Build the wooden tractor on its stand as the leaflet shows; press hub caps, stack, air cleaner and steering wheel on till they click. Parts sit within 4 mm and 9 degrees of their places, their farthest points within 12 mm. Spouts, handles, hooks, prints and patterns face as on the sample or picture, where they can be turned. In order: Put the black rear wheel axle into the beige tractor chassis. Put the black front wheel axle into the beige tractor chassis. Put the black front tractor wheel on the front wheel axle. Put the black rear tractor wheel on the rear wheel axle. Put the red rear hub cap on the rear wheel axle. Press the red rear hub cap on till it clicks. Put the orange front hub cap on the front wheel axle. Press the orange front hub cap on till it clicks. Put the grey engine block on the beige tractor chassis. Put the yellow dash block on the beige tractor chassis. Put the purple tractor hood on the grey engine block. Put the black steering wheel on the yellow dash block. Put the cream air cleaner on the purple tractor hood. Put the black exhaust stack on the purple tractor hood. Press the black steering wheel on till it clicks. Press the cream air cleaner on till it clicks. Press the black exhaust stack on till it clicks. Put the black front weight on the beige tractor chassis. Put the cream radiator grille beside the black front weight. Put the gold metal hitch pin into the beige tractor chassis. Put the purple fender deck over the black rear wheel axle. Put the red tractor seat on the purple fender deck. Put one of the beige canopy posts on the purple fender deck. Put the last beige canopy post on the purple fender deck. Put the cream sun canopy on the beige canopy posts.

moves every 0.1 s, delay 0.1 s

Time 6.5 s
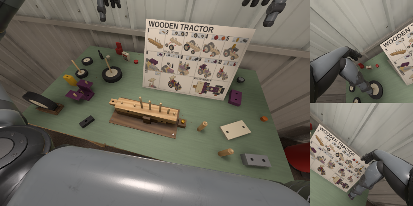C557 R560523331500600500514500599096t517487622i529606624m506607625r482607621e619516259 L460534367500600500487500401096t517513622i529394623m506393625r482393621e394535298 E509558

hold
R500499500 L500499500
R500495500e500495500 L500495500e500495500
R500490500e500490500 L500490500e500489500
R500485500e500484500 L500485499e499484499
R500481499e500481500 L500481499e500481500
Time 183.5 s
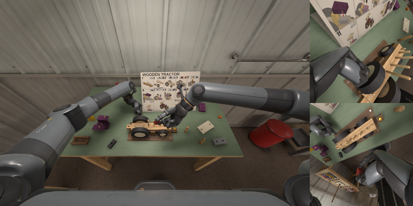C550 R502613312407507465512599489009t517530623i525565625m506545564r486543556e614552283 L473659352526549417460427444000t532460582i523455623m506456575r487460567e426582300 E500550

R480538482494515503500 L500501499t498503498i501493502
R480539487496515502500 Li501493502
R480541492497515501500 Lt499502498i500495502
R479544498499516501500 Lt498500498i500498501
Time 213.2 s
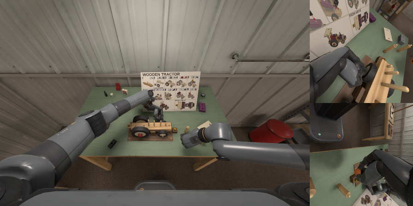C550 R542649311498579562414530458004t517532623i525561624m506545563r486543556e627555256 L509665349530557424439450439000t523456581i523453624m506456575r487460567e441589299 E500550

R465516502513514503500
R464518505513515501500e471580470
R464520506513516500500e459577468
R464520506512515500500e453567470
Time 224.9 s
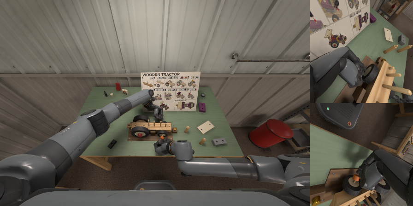C550 R509665312482554582439559448000t524544581i523547624m506544575r487540567e609593264 L510665349530557424439450439000t523456581i523453624m506456575r487460567e442588300 E500550

R500499502
R501498502
R502497501 L500500500
R502497501
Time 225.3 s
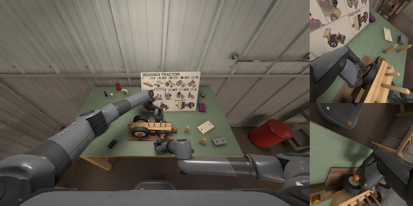C550 R509664313482554582439559448000t524544581i523547624m506544575r487540567e609592264 L510665349530557424439450439000t523456581i523453624m506456575r487460567e442589299 E500550

R502497501
R501498502
R501498502
hold
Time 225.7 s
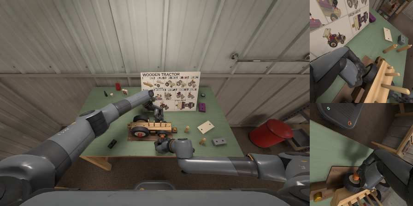C550 R509663314482554582439559448000t524544581i523547624m506544575r487540567e610591264 L510665349530557424439450439000t523456581i523453624m506456575r487460567e442589299 E500550

hold
R500500498
R500500497
hold
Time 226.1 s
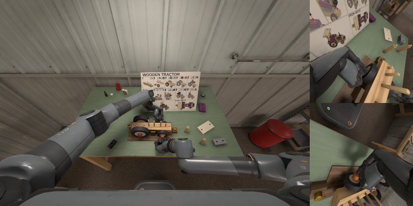C550 R510663314482554582439559448000t524544581i523547624m506544575r487540567e610591264 L510665349530557424439450439000t523456581i523453624m506456575r487460567e442589299 E500550

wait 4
R500499501
R500499502 L500500499
R500500504 L500501498
R500500505 L500501497
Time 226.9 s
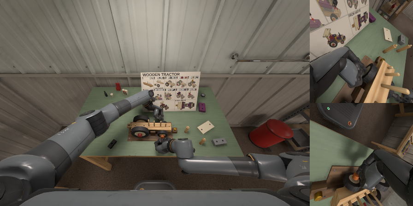C550 R510663314482554582439559448000t524544581i523547624m506544575r487540567e610591264 L510665349530557424439450439000t523456581i523453624m506456575r487460567e441589299 E500550

R500500506 L500500496
R500500507 L500500495
R500499507 L500501494
R500499507i500498499 L501501494
